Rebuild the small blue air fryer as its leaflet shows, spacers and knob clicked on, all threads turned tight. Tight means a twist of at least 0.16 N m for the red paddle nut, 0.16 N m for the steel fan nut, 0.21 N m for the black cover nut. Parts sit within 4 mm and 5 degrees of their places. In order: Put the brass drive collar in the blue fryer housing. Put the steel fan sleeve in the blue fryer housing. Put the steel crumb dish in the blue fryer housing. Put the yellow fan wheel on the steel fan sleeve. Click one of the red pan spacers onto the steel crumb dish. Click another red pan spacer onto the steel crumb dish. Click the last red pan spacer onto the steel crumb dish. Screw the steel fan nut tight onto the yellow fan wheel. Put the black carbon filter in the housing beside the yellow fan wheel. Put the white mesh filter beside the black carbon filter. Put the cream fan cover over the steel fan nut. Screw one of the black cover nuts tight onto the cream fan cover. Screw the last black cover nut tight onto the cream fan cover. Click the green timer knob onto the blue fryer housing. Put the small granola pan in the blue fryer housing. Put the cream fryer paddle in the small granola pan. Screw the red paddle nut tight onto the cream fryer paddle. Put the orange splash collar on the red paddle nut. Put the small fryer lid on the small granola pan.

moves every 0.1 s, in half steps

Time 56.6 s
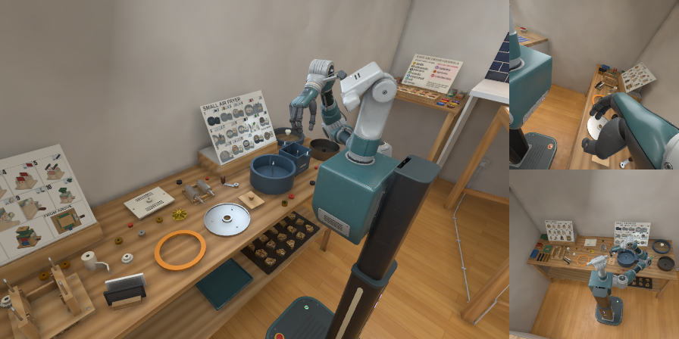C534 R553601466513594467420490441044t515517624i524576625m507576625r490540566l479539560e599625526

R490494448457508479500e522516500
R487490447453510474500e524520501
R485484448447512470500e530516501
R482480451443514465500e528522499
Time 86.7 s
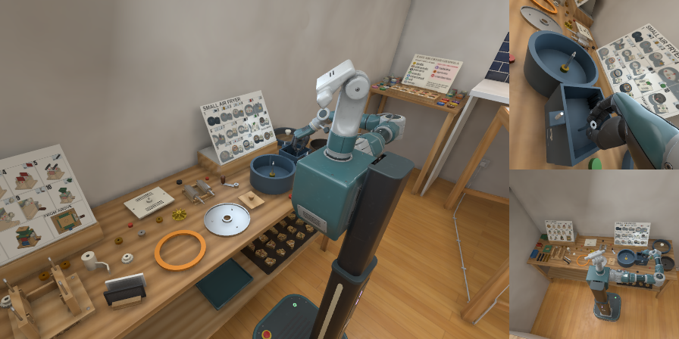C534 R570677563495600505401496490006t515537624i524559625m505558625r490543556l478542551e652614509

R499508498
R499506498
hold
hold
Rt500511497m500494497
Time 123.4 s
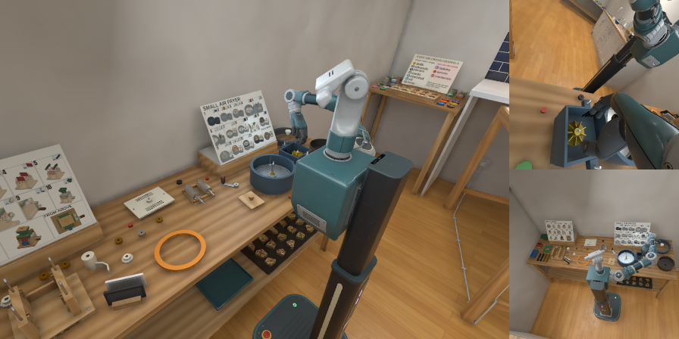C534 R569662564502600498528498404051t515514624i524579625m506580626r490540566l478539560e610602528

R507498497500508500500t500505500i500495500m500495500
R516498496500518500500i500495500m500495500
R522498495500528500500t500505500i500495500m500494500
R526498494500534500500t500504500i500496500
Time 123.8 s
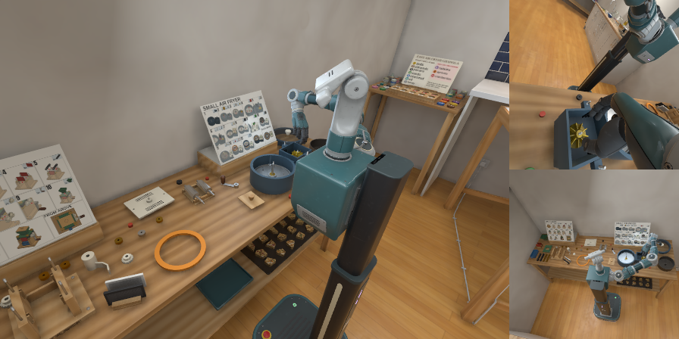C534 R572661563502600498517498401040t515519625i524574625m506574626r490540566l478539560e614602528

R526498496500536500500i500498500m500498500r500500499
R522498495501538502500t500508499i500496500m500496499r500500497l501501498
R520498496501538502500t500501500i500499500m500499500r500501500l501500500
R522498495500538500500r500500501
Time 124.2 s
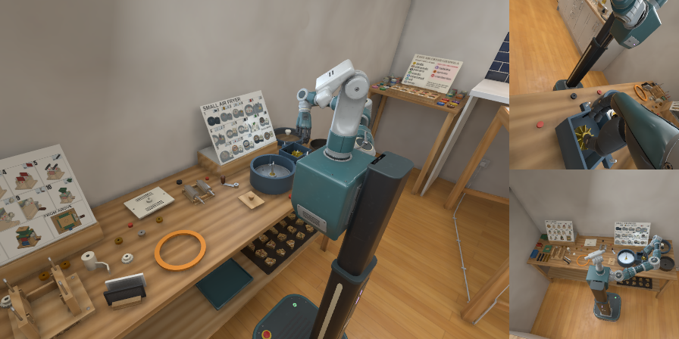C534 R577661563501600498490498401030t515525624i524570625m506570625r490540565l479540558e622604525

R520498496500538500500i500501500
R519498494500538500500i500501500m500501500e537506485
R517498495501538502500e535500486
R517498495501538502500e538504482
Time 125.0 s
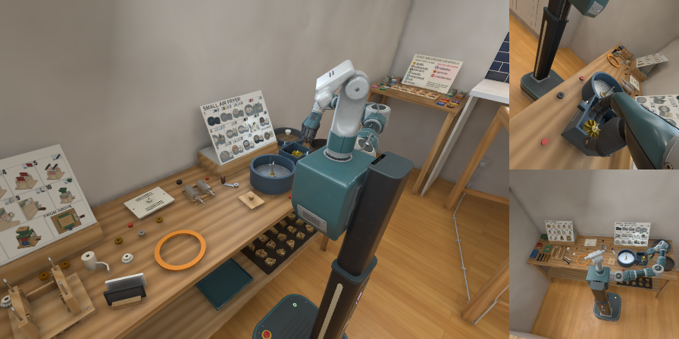C534 R585662563500600497438498421034t515522625i524571625m506571625r490540566l479539560e639608518

R516498496501538502500
R517500495500538500500
R516502496500538500500
R516502496500538500500
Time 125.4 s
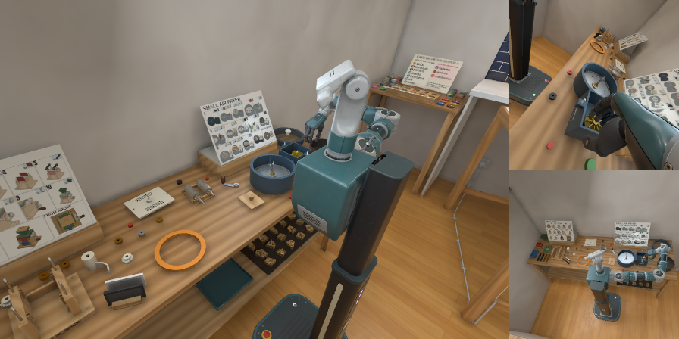C534 R588662563500600498419498442034t515522625i524571625m506571625r490540566l479539560e648612512

R515500494500538500500
R515502494500538500500
R514504497503538501500
R514504497503538501500
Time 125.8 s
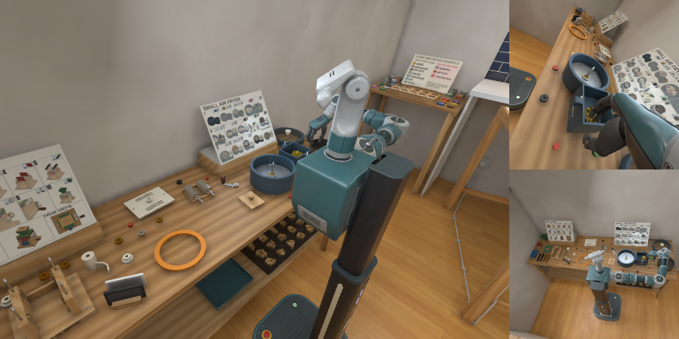C534 R591663562499600498406499467034t515522625i524571625m506571625r490540566l479539560e655616506

R514506497500538500500
R514506497500538500500
R511508495500538500500
R511508495500538500500e523526467
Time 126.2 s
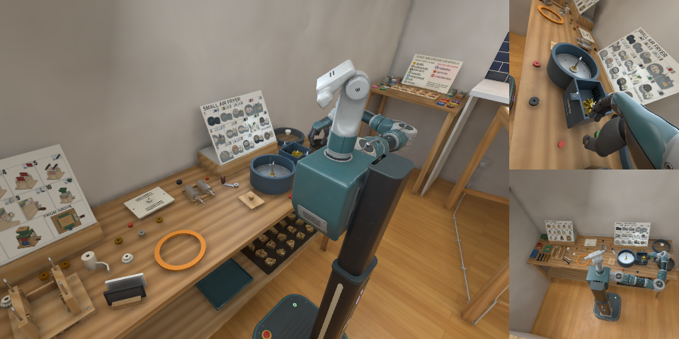C534 R594664562499600499400499494034t515522625i524571625m506571625r490540566l479539560e661620499

R511508495500538500500
R509508496501538502500
R509510496500538500500
R509512496502538499500
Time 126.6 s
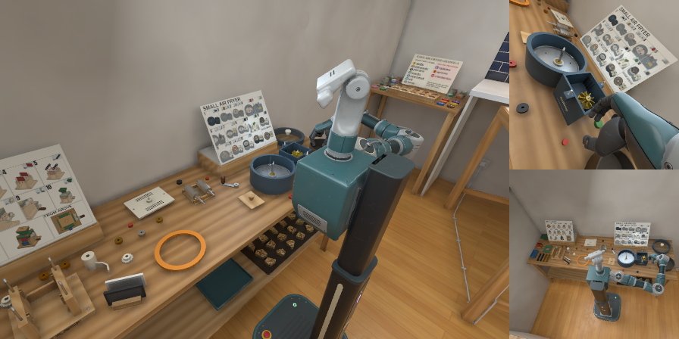C534 R596666562499600499402499522034t515522625i524571625m506571625r490540566l479539560e665625492

R507512497502538499500
R507512495500538500500
R505512496500538500500
R503514497500538500500
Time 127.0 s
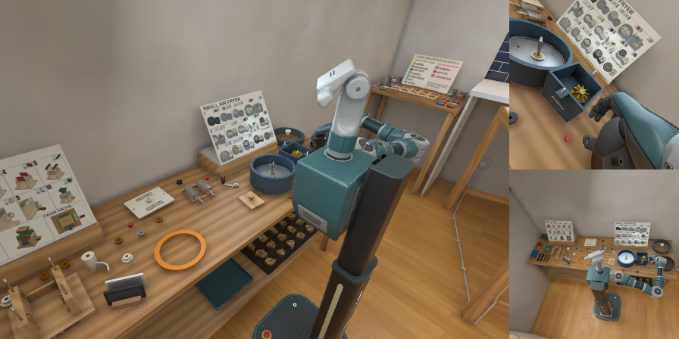C534 R597669562499600500412499548034t515522625i524571625m506571625r490540566l479539560e668626487

R503514497500538500500e510508481
R503514497500538500500
R501516497500538500500
R501518497500538500500
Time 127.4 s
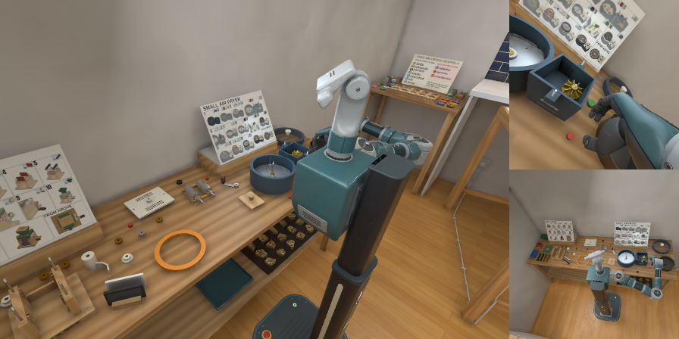C534 R598673562499600500429499571034t515522625i524571625m506571625r490540566l479539560e670626484

R499518498500538500500
R499518498500538500500e501502497
R499518498500538500500e497504503
R499518498500540500500e496504506
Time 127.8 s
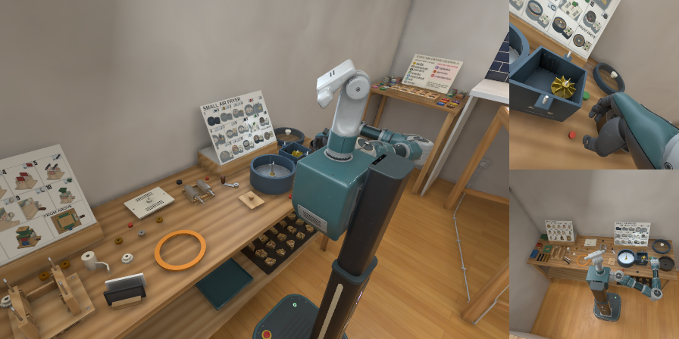C534 R598677562499600500451500587034t515522625i524571625m506571625r490540566l479539560e670626483

R498520496500540500500
R497522497500538500500
R497526499499538498500
R499530498499536498500
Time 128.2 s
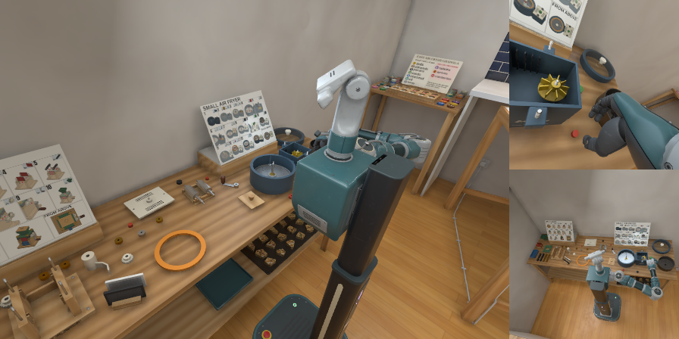C534 R598682562500600500478500598034t515522625i524571625m506571625r490540566l479539560e669625486

R499542498500526500500
R499554498500514500500
R499552498
R499540498
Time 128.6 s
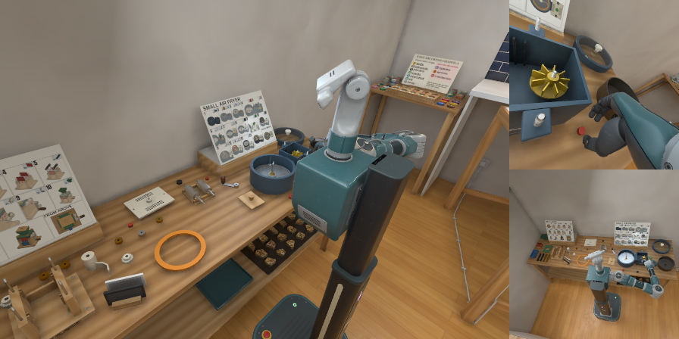C534 R598692562500600500490500600034t515522625i524571625m506571625r490540566l479539560e667624490

R498520496
Re501492502
hold
hold
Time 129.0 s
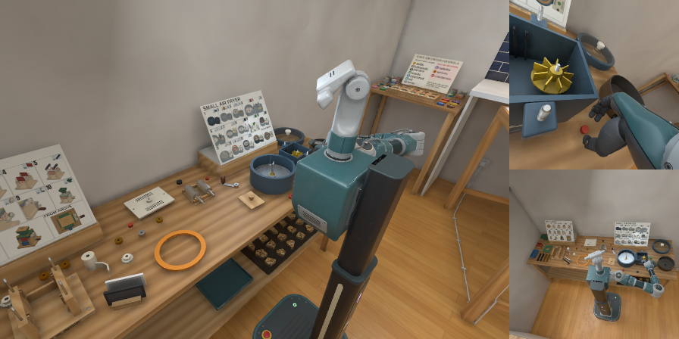C534 R598695562500600500490500600034t515522625i524571625m506571625r490540566l479539560e666623491

R501518497
R501536497e492482516
R501540497e489480520
R498530496e488488518
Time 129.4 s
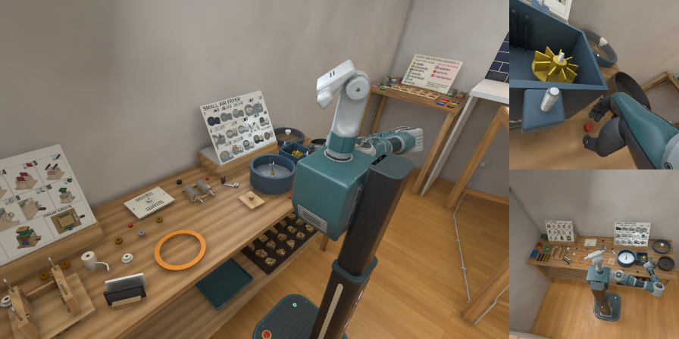C534 R599700561500600500490500600034t515522625i524571625m506571625r490540566l479539560e665620493

R499516498e495494509
hold
hold
hold
Rt500505500i500495500m500495500
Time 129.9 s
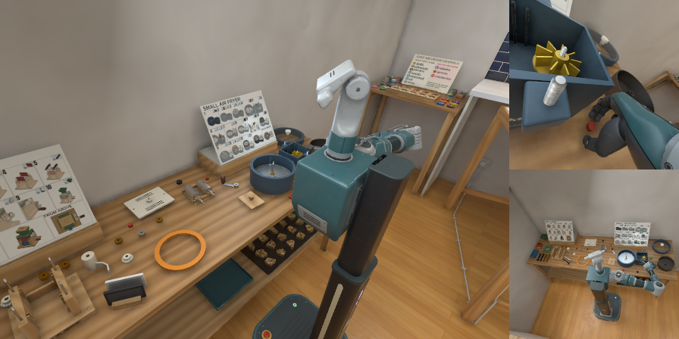C534 R598702562500600500490500600034t515522624i524571625m506571625r490540566l479539560e664619494

hold
Ri500495500m500495500
Rt500506500i500495500m500495500
Rt500506500i500495500m500495500
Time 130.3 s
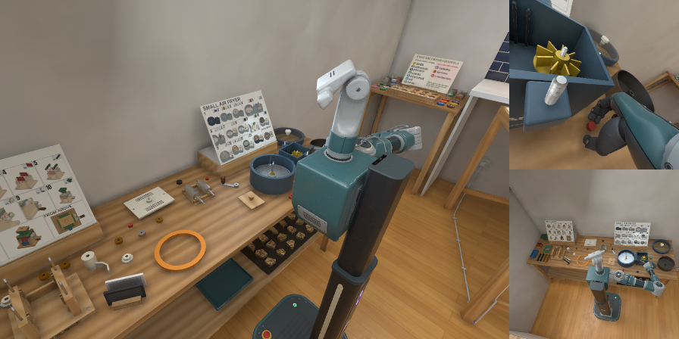C534 R598702561500600499490500600027t515523625i524565626m506565625r490540566l479539560e664619494

Rt500507500i500495500m500495500
Rt500508499i500494500m500495500
Rt500509499i500494500m500495500
R502506499t500510499i500494500m500495500
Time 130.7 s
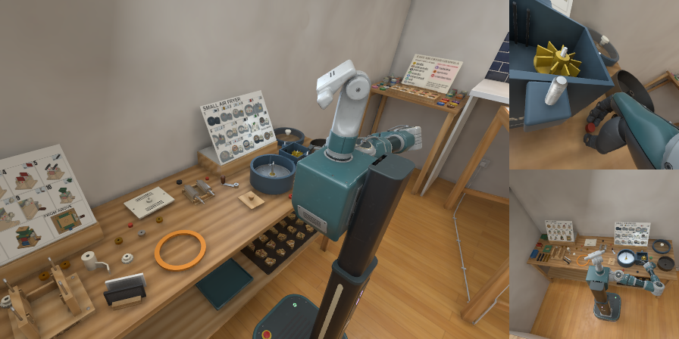C534 R598702561500600499490501600018t515526625i524558626m506559626r490540566l479539560e664619494

Ri500494500m500494500
Rt501509499i500494500m500494500
Rt501506498i500498499m500499499
Rt501511497i499497498m500498498r500500499l500500499
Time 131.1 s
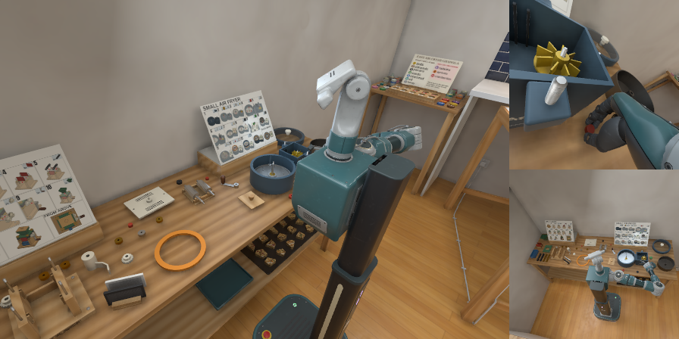C534 R598702561500600499490500600012t515527626i524554626m507555626r490540566l479539560e664619494

Rt501515496i498496498m499497497r500500497l500500497
R500496500t501516496m499496498
R500478500r500500497
R499448498t501513497i499494497m500495498r500500497l501501497
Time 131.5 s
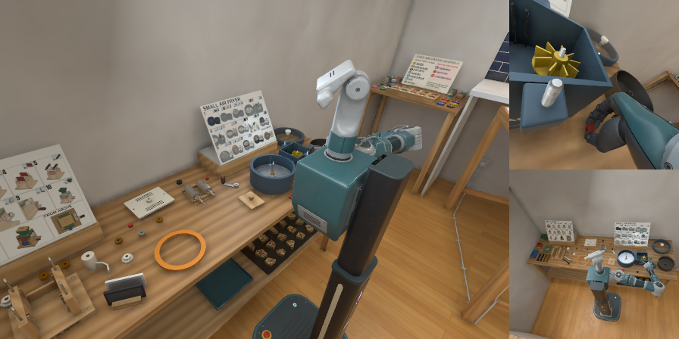C534 R599700562500600500490500600010t515531625i524556626m506556625r490540563l479539557e665619494

R498420496t501512497i499493497
R498402496r500500497
R498392496r500500497l500500498e513510478
R496394502500508500500
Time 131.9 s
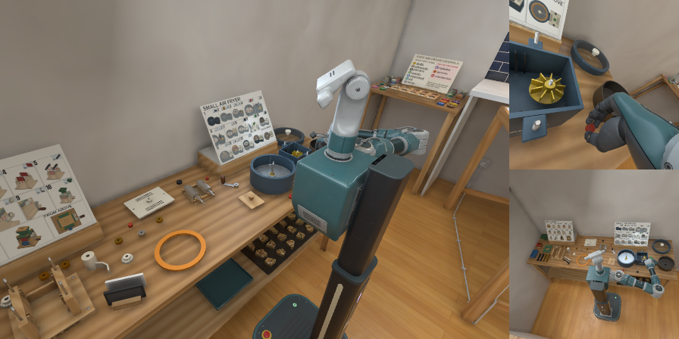C534 R599681561500600500490500600010t515531625i524555626m506556625r490540560l479540554e668620488

R490404508500522500500t500512497r500501497l500500498
R482426518500534500500
R473444528500538500500
R469462534499538498500t501512497r499501499l500501499
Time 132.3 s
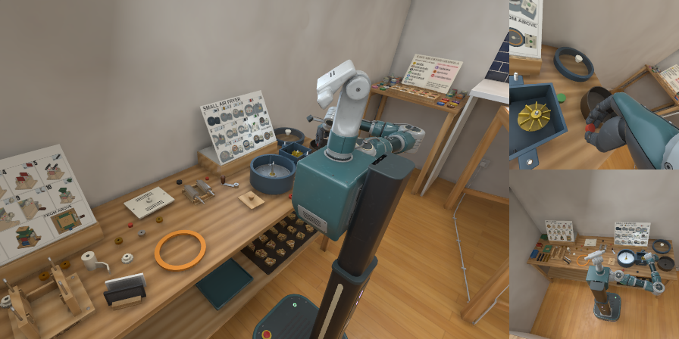C534 R595665565500600500511500599010t514531625i524555626m506556625r491541557l479540552e663619496

R467474535499538498500
R465482536499538498500
R466486538500538500500r500502499l500501499
R466490538502538499500
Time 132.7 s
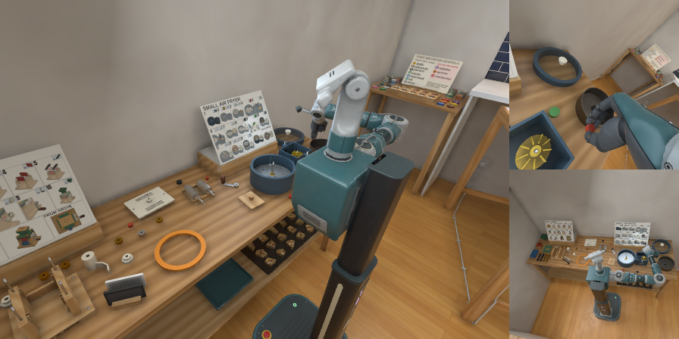C534 R588661574500600500538500592010t514531625i524555626m506556625r490542556l478541551e651614509

R466494540502538499500
R463496541500538500500
R463498543500534500500
R465498540499530498500e429480537
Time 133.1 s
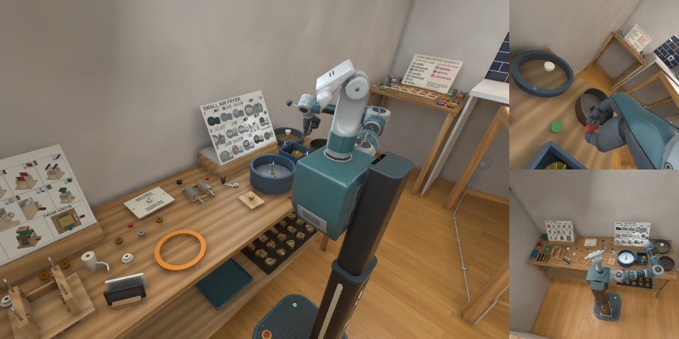C534 R581660583501600500561500579010t514531625i524555626m506556625r490543556l478542551e637610519

R469498534499524498500
R476494525502514499500
R489498509502506499500
hold
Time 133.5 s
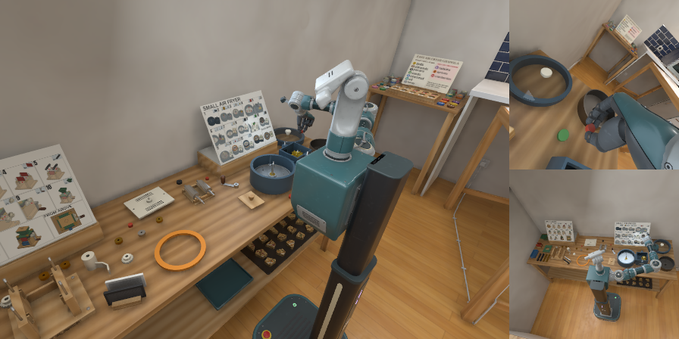C534 R576660589502600499570499571010t514531625i524555626m506556625r490543556l478542551e627608524

hold
hold
B500503500
B499511500
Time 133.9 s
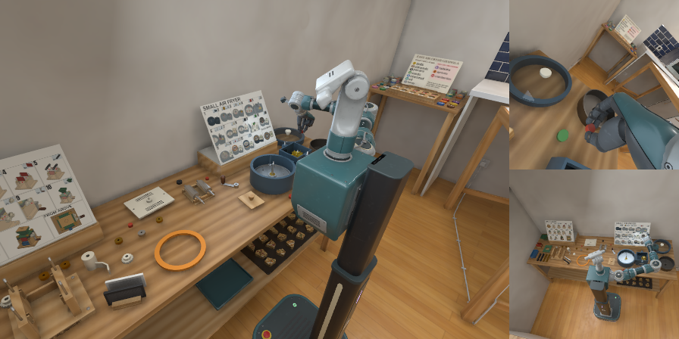C534 R576660589501600500571499571010t514531625i524555626m506556625r490543556l478542551e627608524

B499523501
B499535501
B499546501
B499555501
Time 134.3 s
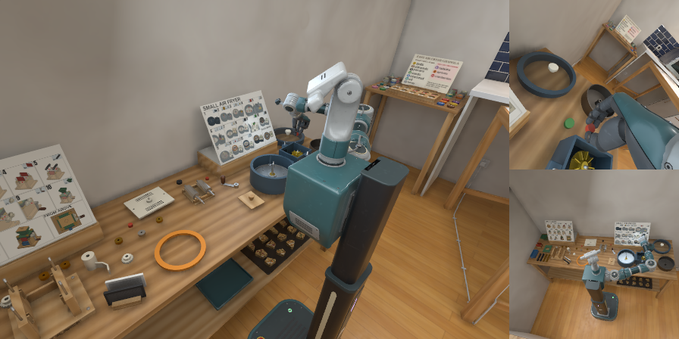C534 R567660579502600500570499571010t514531625i524555626m506556625r490543556l478542551e617608514

B499562501
B499566501
B499567501
B498566501
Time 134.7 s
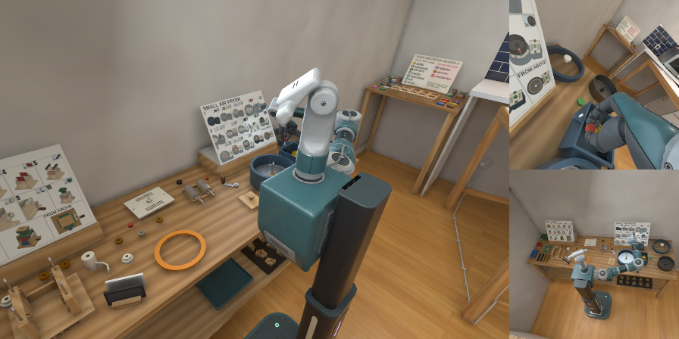C534 R547660559502600500570499571010t514531625i524555626m506556625r490543556l478542551e598608495

B498563501
B499559500
B499551500
B499542500
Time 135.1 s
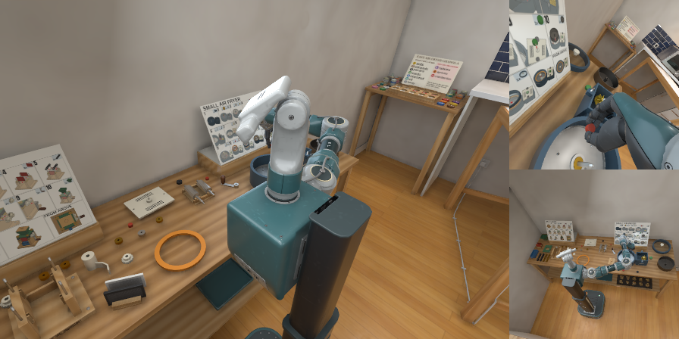C534 R530660541502600500570499571010t514531625i524555626m506556625r490543556l478542551e581608476

B499531501
B500519501
hold
hold
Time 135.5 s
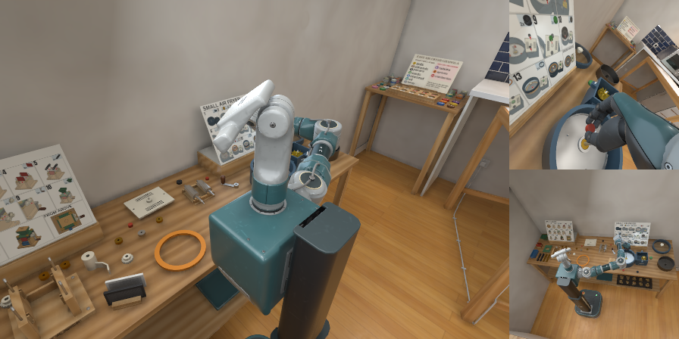C534 R523660534502600500570499572010t514531625i524555626m506556625r490543556l478542551e575608470

hold
hold
hold
hold
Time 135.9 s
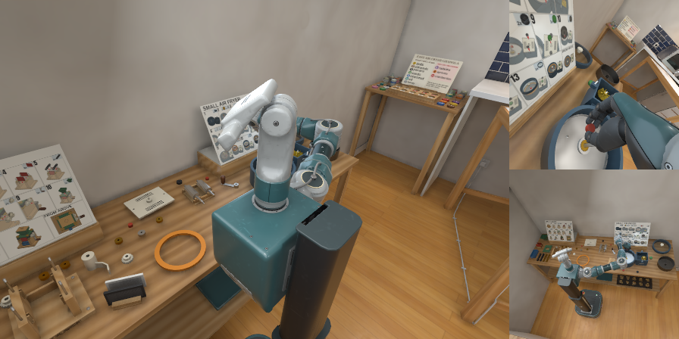C534 R524660535502600500570499572010t514531625i524555626m506556625r490543556l478542551e575608470

hold
hold
R501502497
R499516498
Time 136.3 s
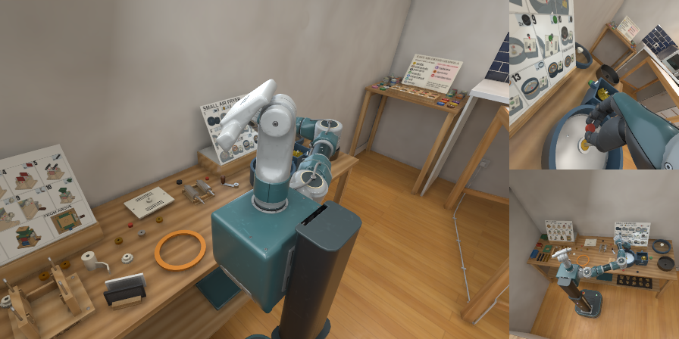C534 R524660535502600500570499572010t514531625i524555626m506556625r490543556l478542551e575608470

R499532498
R500552500499500503500
R500564500
R500570500
